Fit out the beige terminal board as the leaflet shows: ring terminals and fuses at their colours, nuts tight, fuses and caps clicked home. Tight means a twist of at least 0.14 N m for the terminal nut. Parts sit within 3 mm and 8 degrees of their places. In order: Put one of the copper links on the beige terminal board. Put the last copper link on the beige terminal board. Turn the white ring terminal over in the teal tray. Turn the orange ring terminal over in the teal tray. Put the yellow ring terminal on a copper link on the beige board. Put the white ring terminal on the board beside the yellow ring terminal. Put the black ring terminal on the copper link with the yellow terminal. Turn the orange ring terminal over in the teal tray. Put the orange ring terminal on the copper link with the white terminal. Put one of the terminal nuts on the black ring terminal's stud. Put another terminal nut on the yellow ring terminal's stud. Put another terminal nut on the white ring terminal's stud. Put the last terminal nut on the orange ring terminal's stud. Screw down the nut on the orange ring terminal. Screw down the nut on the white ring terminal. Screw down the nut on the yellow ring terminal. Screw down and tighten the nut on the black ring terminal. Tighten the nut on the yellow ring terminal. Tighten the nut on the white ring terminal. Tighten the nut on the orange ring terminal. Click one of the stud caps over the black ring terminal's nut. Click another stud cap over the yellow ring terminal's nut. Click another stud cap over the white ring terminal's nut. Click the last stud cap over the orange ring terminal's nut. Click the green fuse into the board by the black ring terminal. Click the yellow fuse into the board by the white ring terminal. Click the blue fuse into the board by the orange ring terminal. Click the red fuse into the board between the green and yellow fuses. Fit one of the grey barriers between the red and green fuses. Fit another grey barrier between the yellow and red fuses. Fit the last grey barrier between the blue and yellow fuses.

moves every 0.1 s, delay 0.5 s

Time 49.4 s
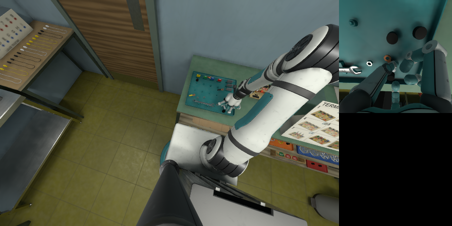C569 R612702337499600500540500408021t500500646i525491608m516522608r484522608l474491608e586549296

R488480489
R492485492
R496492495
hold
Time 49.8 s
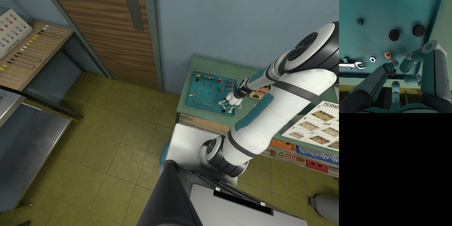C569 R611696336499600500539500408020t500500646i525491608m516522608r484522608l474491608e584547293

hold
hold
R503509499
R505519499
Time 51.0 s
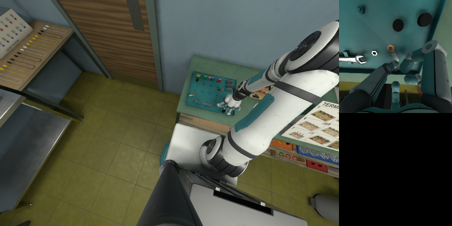C569 R608698332500600499539500408020t500500646i525491608m516522608r484522608l474491608e583545291

R506501500t500496503
R505501501t500495503
R505501501
R505501501t500495502
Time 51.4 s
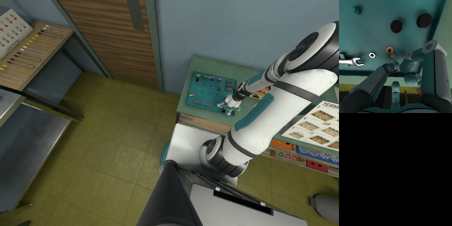C569 R610699333500600500539500408022t500502645i525491608m516522608r484522608l474491608e584546293

R503500500t500494503
R501497499t500492504
R498488498
R497478497t500497501
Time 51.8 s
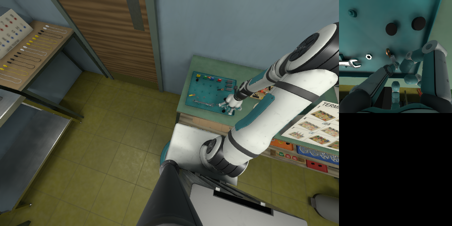C569 R612699333500600500539500408023t500504645i525491608m516522608r484522608l474491608e585547293

R495474496t500502499
R494478495t500504498
R496487497
hold
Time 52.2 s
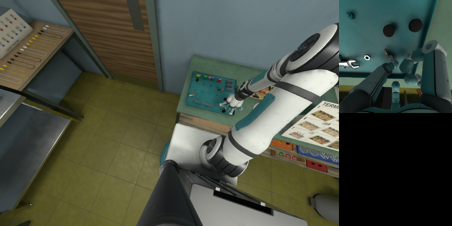C569 R613699333500600500539500408022t500498648i525491608m516522608r484522608l474491608e586547293

R500499499
hold
hold
R505510496
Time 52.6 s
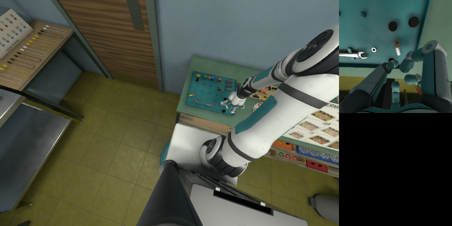C569 R611689332500600500539500408021t500499647i525491608m516522608r484522608l474491608e581541287

R509521493
R510525492
R508522494501499500500
R504516496
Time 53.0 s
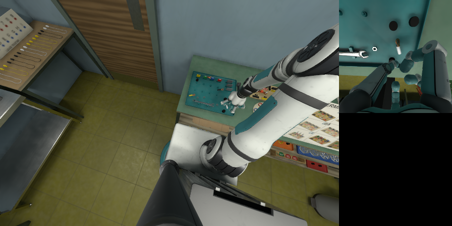C569 R611689332500600500539500408020t500500646i525491608m516522608r484522608l474491608e581540286

R501510498
R500505501
R499501504
R499499506
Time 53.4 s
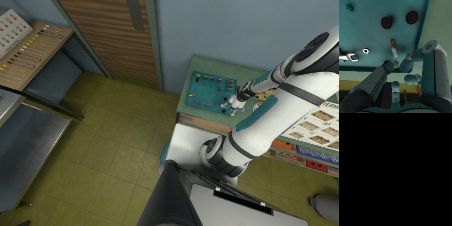C569 R614697330500600500540500408020t500500646i525491608m516522608r484522608l474491608e585544290

R500499505
R500499502
R500496499
R499485500
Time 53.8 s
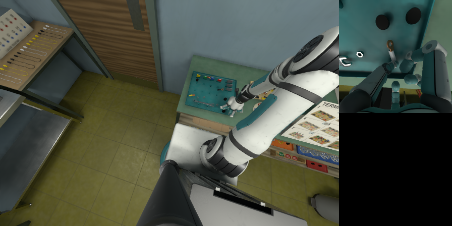C569 R615702330500600500540500408020t500500646i525491608m516522608r484522608l474491608e588548292

R497474502
R496470504
R495474505
R497484504
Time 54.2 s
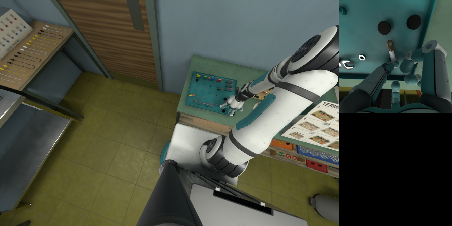C569 R615701332500600500540500408020t500500646i525491608m516522608r484522608l474491608e588548293

hold
hold
hold
R499500513500491500500
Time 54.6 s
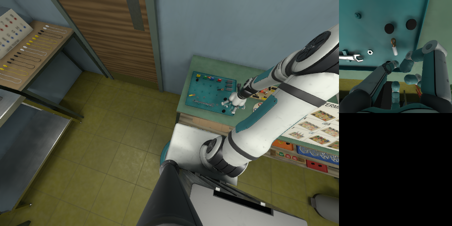C569 R613691333500600501540500408020t500500646i525491608m516522608r484522608l474491608e584543288

R499499528500480500500
R499500543500470500500
R499500552500464500500
R499500555500462500500
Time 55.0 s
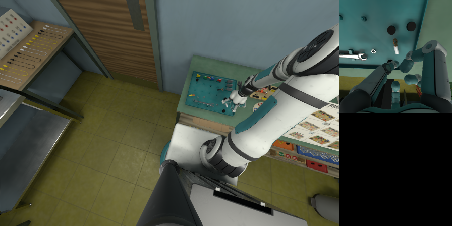C569 R613689334500600500540500408020t500500646i525491608m516522608r484522608l474491608e582541287

R499499551500464500500
R499499539501472500500
R499499526501481500500
R499499512501490500500
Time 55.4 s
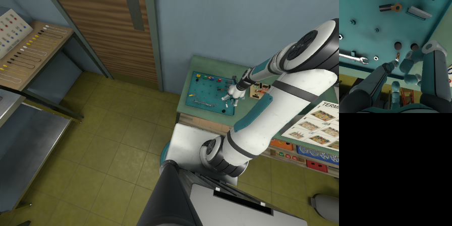C569 R613689348500600500568500427020t500500646i525491608m516522608r484522608l474491608e582545292

R500499503
hold
hold
R493507507500501501500
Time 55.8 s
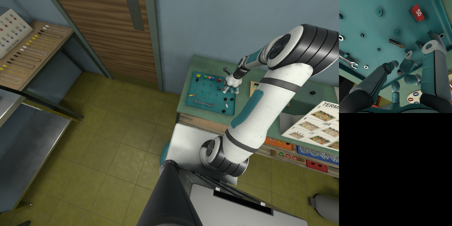C569 R612689368500600499594500466020t500500646i525491608m516522608r484522608l474491608e582553302

R485515514
R482521516
R485520514
R492516508
R498511501
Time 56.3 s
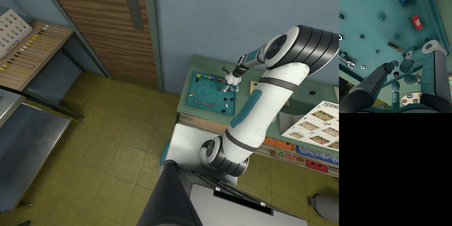C569 R612689370500600500596500471020t500500646i525491608m516522608r484522608l474491608e581554304

R501505496
R501501492
R502499490
R502499489
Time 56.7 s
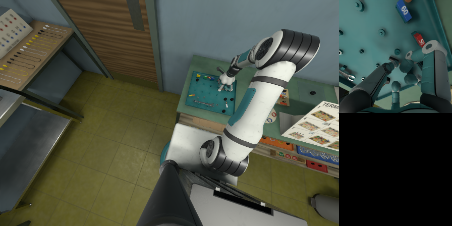C569 R605697377500600499596500471020t500500646i525491608m516522608r484522608l474491608e580561311

R502498494
R501496499
R501490499
R503483497
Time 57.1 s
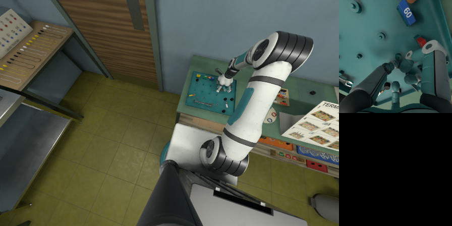C569 R605700376500600500596500471020t500500646i525491608m516522608r484522608l474491608e580562312

R510479490
R516479486
R516483486
R512487489
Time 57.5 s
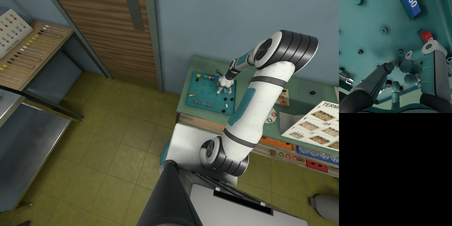C569 R605700374499600500596500471020t500500646i525491608m516522608r484522608l474491608e581561311

R506493494
hold
R500499499
hold
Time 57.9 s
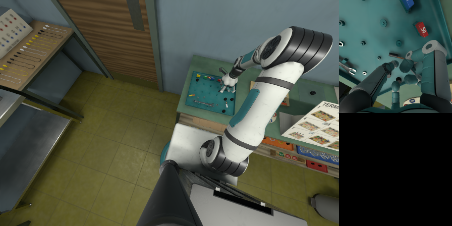C569 R609692370500600500596500471020t500500646i525491608m516522608r484522608l474491608e581556306

R499499500500498500500
R495499505501485500500
R491499512501470500500
R488499517500458500500
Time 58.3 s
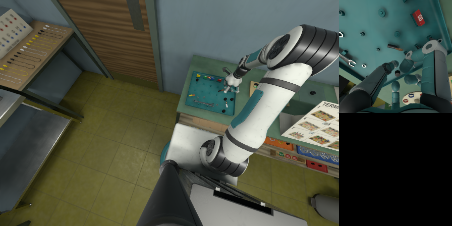C569 R612689368499600500596500471020t500500646i525491608m516522608r484522608l474491608e582553303

R486500520500452500500
R485500520500450500500
R485499520501449500500
R485499520501449500500
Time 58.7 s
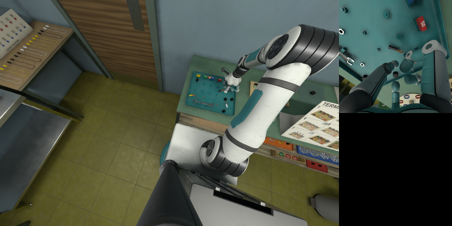C569 R611689370499600500599501486020t500500646i525491608m516522608r484522608l474491608e581554303

R485498520500449500500
R485499520500450500500
R485499520500450501500
R485499520500449501500
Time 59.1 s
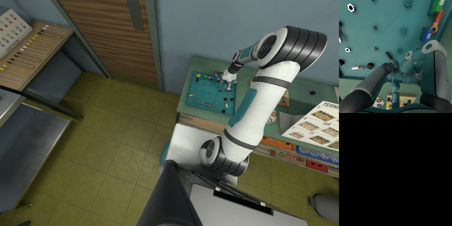C569 R605689378500600500584500554020t500500646i525491608m516522608r484522608l474491608e579557307

R485499520501449500500
R485499520501449500500
R485499520500450500500
R486499520500450500500
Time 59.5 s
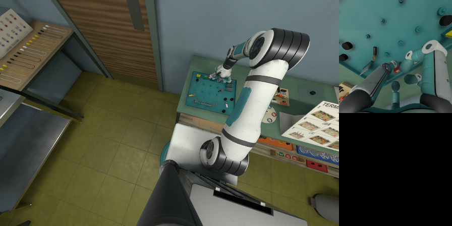C569 R598689388500600500524500597020t500500646i525491608m516522608r484522608l474491608e576560312

R486499520501449500500
R485499520501449501500
R486499519500452500500
R489500515500461500500
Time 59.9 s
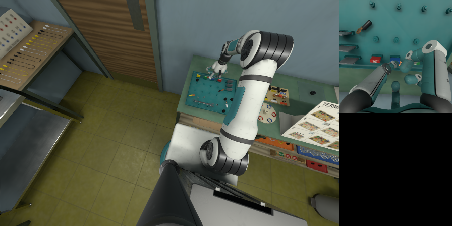C569 R592688397500600499450500587020t500500646i525491608m516522608r484522608l474491608e573565316

R492499510501471500500
R496498505501484500500
R499498501
hold
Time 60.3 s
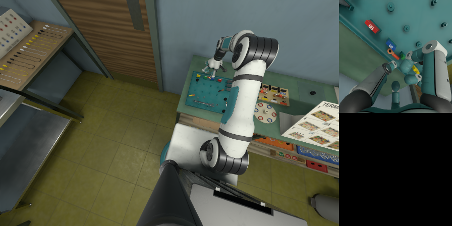C569 R585689406500600499404500529020t500500646i525491608m516522608r484522608l474491608e570571321

hold
R504509490
R508519482500501501500
R509524480
